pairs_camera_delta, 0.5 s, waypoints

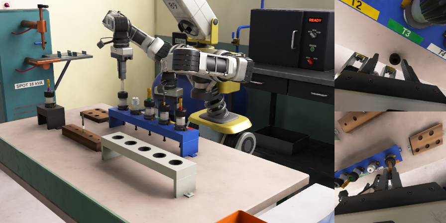R -187 -147 1697, 0 96 28, -53 -24 81, 11. L 6 20 1688, 1 96 28, -83 -15 54, 63. Base. Camera 561, 0 -96 -28

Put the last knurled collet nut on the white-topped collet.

R: position x=+0 y=+2 z=+1 rotation rx=-0.1 ry=-0.1 rz=+0.0 grip=-11 | L: position x=-6 y=+18 z=+36 rotation rx=+0.0 ry=-1.3 rz=-0.3 | base forward=+0 left=+0 turn_left=+0.0
